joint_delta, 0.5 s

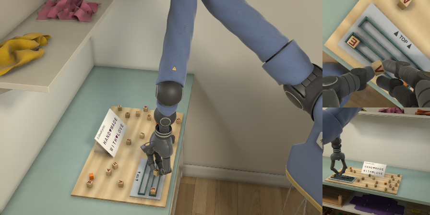R joints -35 137 12 133 -46 3 -117, 547 -417 880, 4 -8 -100, 6 -99 8, 6, tips 0 -13 176, 15 19 179, -15 11 176. Torso joints 621. Base. Camera 1017 576 1920, -36 -74 -57, -90 43 1

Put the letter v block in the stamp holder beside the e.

R458486542490503471227494t500506498i500489496m500500501 B500500500
